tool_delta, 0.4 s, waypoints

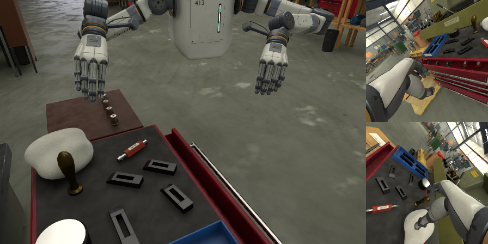R -225 292 618, -12 97 -20, 22 -16 -96, 96, tips 15 -12 123, 21 106 124, 4 106 125, -13 107 122, -28 104 102. L 226 338 711, -19 95 -23, 27 28 92, 35, tips 15 -22 124, 21 -71 126, 4 -72 125, -12 -72 122, -28 -75 109. Camera 626, -1 54 84, 100 2 0

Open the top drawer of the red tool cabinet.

R500500500 L535507570515511529494t500495499i500504499m500503499r500501500l500502500
